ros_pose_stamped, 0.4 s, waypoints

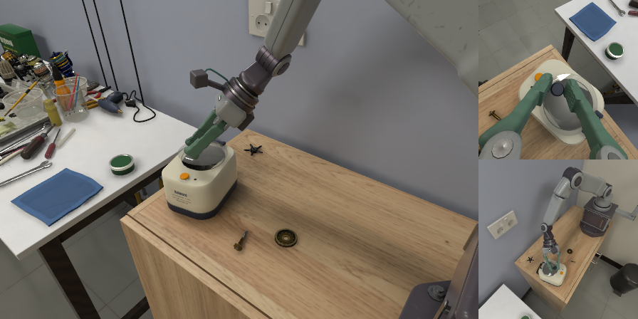R 532 -21 132, 44 54 -72, 68 -72 -13, 19. Camera 115 339 511, 51 -61 -61, -78 -63 -3
pose: {position: {x: 0.5315, y: -0.0214, z: 0.1321}, orientation: {x: -0.870, y: -0.317, z: -0.324, w: 0.194}}
gripper: {position: 0.0193}

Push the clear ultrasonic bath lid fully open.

pose: {position: {x: 0.5320, y: -0.0345, z: 0.1490}, orientation: {x: -0.834, y: -0.260, z: -0.375, w: 0.310}}
gripper: {position: 0.0174}
